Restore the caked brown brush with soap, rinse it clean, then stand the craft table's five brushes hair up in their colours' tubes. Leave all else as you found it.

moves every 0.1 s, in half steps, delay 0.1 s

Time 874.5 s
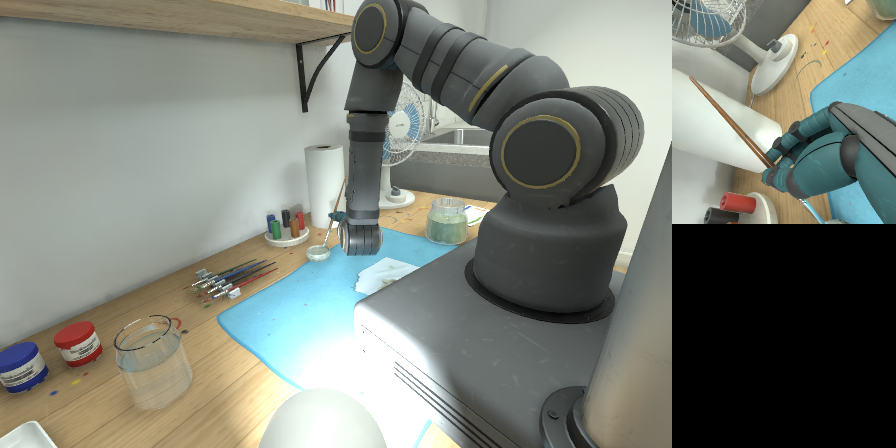C523 R493572429434502575568542560003t513532604i520548605m506547606e518486375

R465500464
R504500503
R537498536
R540498541
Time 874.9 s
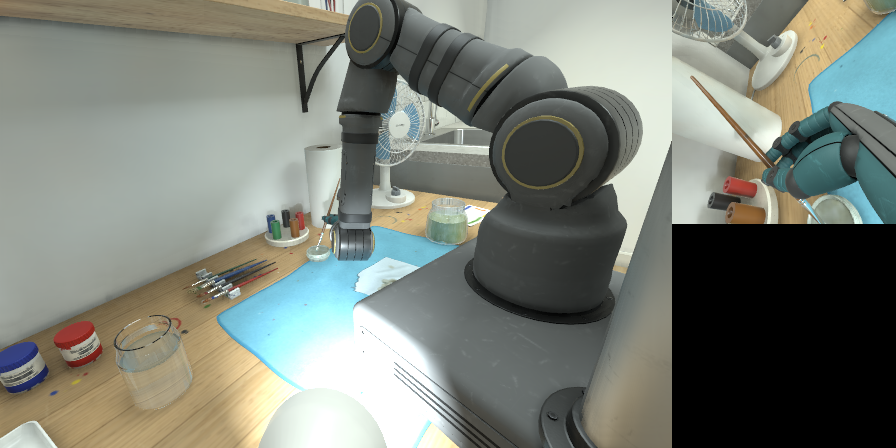C523 R491572426434502575568542560003t513532604i520548605m506547606e517486374

R500500500
R460500459
R465500464
R504500503
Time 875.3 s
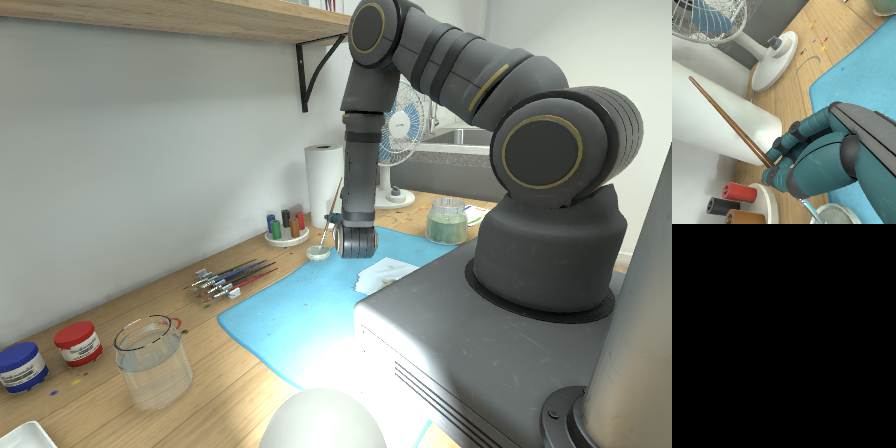C523 R488572424433502575568542560003t513532604i520548605m506547606e515486373

R537500538
R540500541
R500498500
R460500459
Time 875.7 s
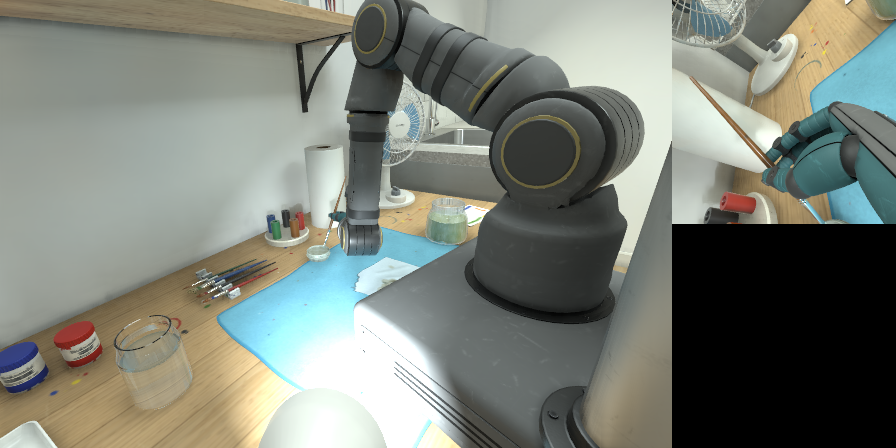C523 R493572429434502575568542560003t513532604i520548605m506547606e518486375

R465500464
R502500502
R537500536
R540498541e513496508
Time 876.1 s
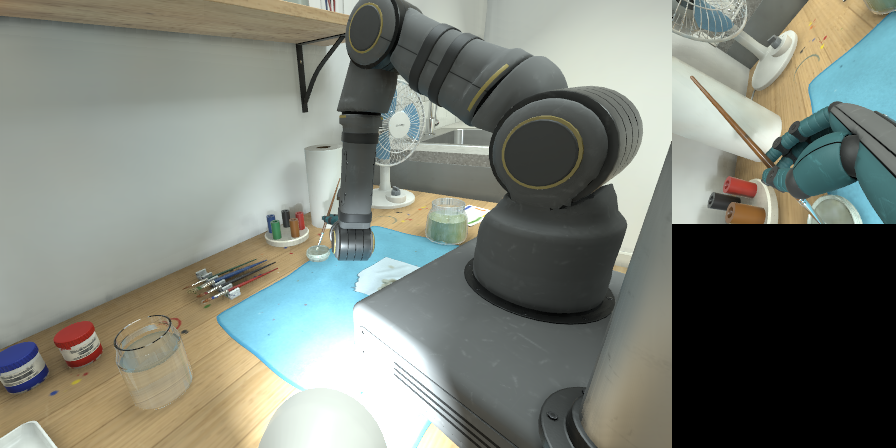C523 R491572426434502575568542560003t513532604i520548605m506547606e517486374

R500500500
R460500459
R465500466
R502500502
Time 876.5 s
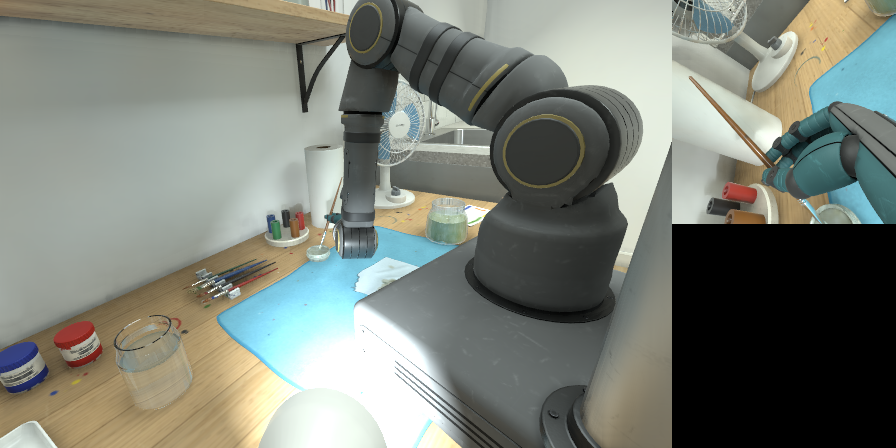C523 R488572424433502575568542560003t513532604i520548605m506547606e515486373

R537498536
R541500539
R500500500
R461500462
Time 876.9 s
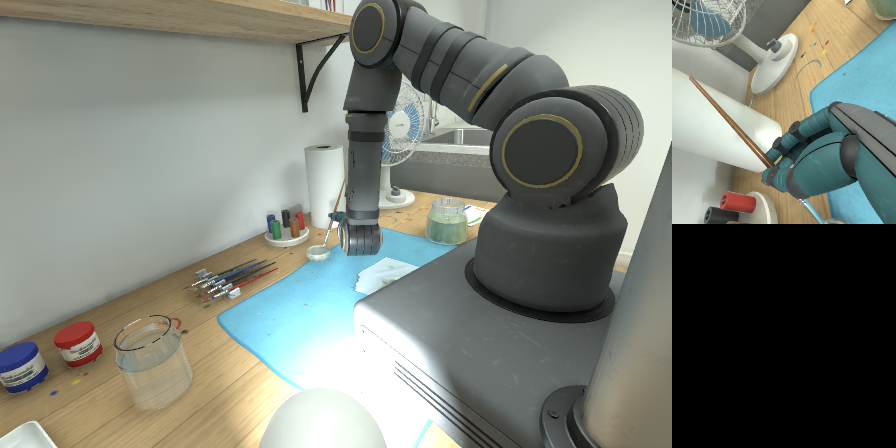C523 R493572428434502575568542560003t513532604i520548605m506547606e517486374

R465498466
R502500502
R537500536
R540500541
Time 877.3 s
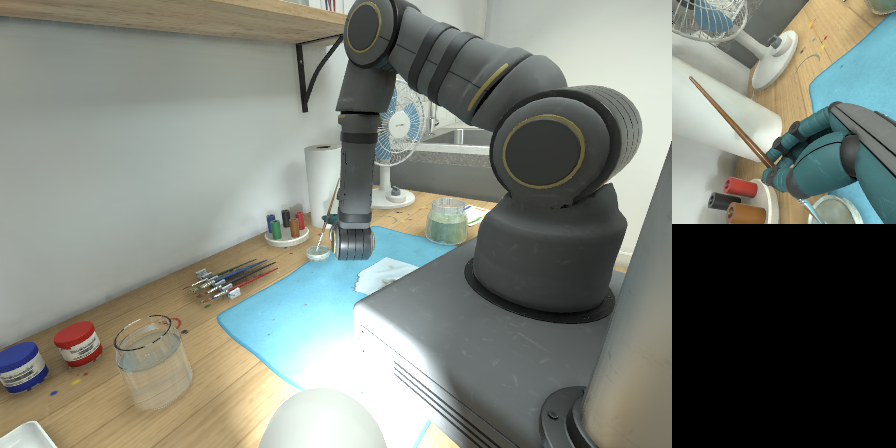C523 R491572426434502575568542560003t513532604i520548605m506547606e516486374

R504500503
R465498464
R467500467
R497500495
